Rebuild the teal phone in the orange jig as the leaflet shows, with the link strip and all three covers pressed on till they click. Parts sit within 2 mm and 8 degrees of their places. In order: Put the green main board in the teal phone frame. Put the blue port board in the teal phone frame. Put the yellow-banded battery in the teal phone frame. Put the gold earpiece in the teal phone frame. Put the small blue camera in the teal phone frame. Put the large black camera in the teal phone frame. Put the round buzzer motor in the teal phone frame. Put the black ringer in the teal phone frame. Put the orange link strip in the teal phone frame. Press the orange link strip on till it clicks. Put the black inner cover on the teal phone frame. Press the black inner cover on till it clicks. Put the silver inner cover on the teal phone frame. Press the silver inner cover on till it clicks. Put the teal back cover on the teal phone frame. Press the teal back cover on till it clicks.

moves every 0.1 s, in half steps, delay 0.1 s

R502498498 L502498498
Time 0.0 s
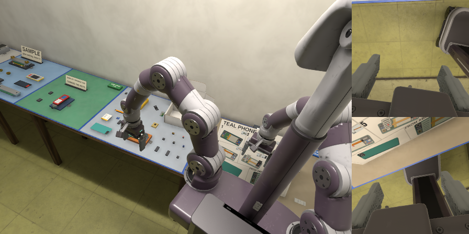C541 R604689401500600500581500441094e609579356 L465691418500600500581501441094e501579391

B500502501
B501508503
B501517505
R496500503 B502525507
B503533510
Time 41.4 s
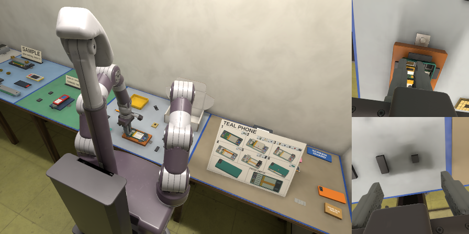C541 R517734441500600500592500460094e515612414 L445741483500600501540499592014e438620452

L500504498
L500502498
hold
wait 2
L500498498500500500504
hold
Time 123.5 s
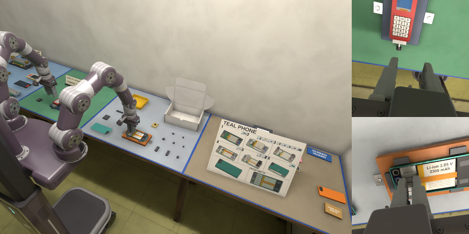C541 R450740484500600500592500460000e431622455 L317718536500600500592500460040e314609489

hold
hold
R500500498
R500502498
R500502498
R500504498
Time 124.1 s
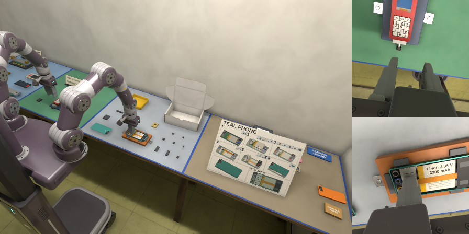C541 R450741484500600500592500460000e432622456 L317718536500600500592500460040e314609489

R498508498
R498510498
R498512498
R498516498
R498520498
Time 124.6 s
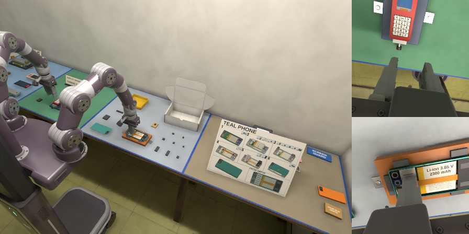C541 R451742484500600500592500460000e432623456 L317718536500600500592500460040e314609489

R498522498
R498524498
hold
hold
R498508498
R498496498
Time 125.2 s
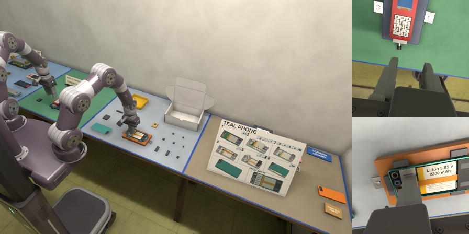C541 R451742484500600500592500460000e432624456 L317718536500600500592500460040e314609489

R498488498
R498480498
R498470496
R498466498500500500540
R500472498500500500540
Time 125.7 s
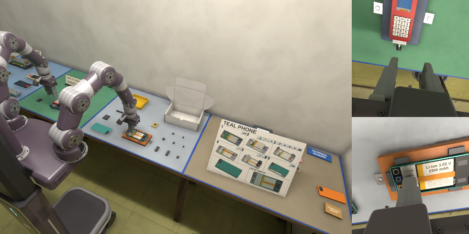C541 R450738484500600500592500460000e431620454 L317718536500600500592500460040e314609489

R500482498500500500540
R500492498500500500533
hold
hold
hold
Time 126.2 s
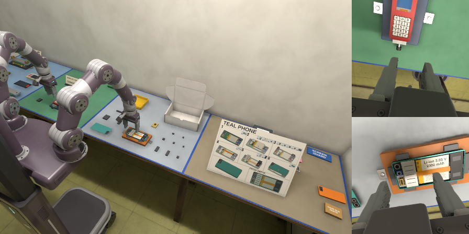C541 R451734484500600500592500460069e429617453 L317718536500600500592500460040e314609489

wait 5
R490498499500492500500
R478500503500480500500
R460500508500462500500
R441500511500446500506
R419502516500432500500
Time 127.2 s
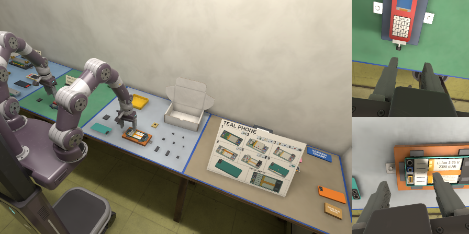C541 R444734485500600500598500481070e427617454 L317718536500600500592500460040e314609489

R403502521500422500500
R395502521500420500500
R393502521500420502504
R397504523500420502500
R403508521500420502500
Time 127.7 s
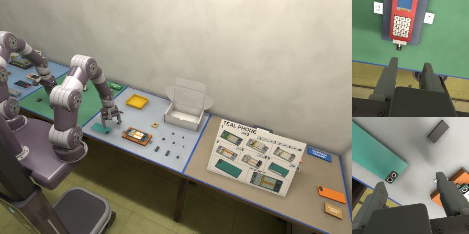C541 R417735491501600499585500553079e411616459 L317718536500600500592500460040e314609489

R419516516500426502500
R443522511502438502500
R470522504502456502500
R488518499500474502500
hold
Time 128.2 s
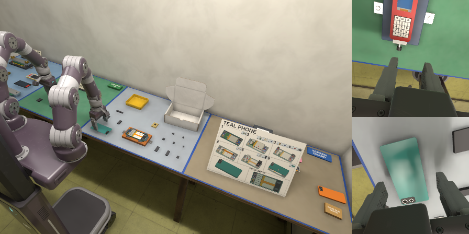C541 R400740495501600499543500590079e400620463 L317718536500600500592500460040e314609489

hold
R502500498
hold
R500500498
R500508494
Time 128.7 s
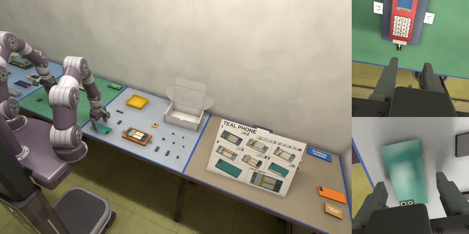C541 R400741495500600499541500591079e400621464 L317718536500600500592500460040e314609489

R501516490500498500500
R500520492
R500520494
R500514496
R500508498
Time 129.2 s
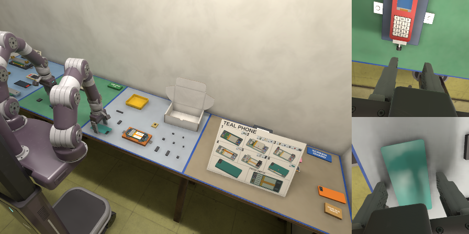C541 R400746494500600499540501592079e400624466 L317718536500600500592500460040e314609489

R500504498
hold
hold
R502498498502498500476
hold
R500498498500500500500
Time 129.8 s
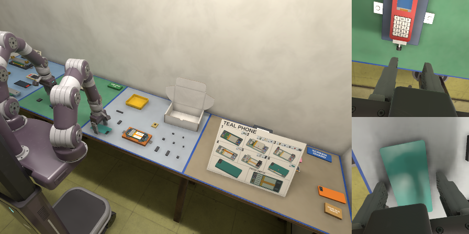C541 R400747494500600500539500592079e400625467 L317718536500600500592500460040e314609489

hold
hold
hold
R500492498500510500500
R500484498500520500500
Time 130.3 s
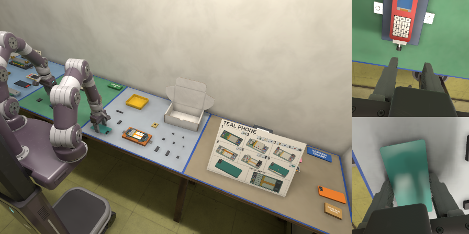C541 R400747494500600500540500592058e400625467 L317718536500600500592500460040e314609489

R502474496500536500500
R508466494500554502500
R524462493500568502500
R541464490500578500500
R553474487500580500500
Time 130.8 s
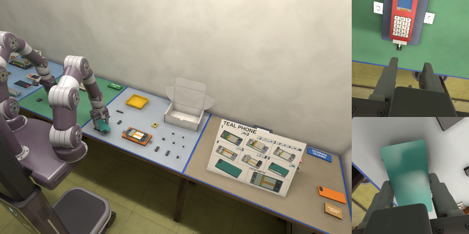C541 R404739493500600500579501562058e402619463 L317718536500600500592500460040e314609489

R559482485500580500500
R563490483498580500500
R563496483498580500500
R563498485500580498500
R563500485500580498500
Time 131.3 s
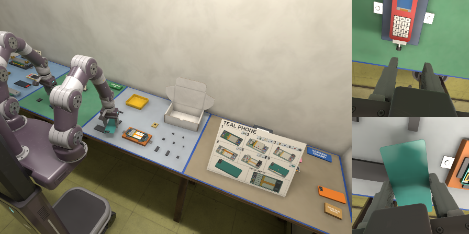C541 R421735489499600500599501488058e411616458 L317718536500600500592500460040e314609489

R563500483500580500500
R563498483500580500500
R563498483498580498500
R563500485498580498500
R563500485500580498500
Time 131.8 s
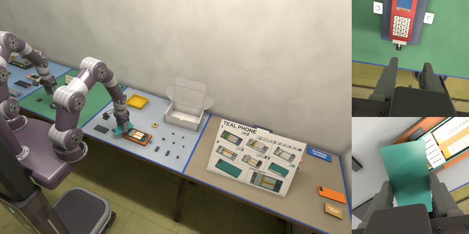C541 R438735485499600499562500421058e422617455 L317718536500600500592500460040e314609489

R563500485500580498500
R561502485500580498500
R557504485500578500500
R547506488500572500500
R534510492500562498500
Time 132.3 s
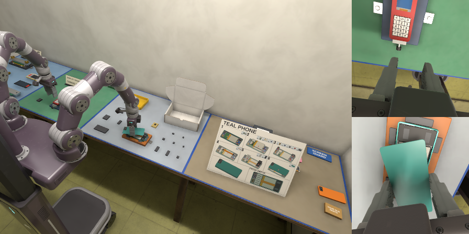C541 R455736481499600500490500401058e432619452 L317718536500600500592500460040e314609489

R518510495500542498500
R506508496500524498500
R500504498500512498500
hold
hold
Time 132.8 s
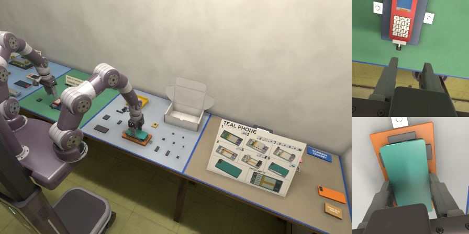C541 R459739481500600500461500408058e436622452 L317718536500600500592500460040e314609489

hold
R498506498
R498514498
R498512500
R498506498
hold
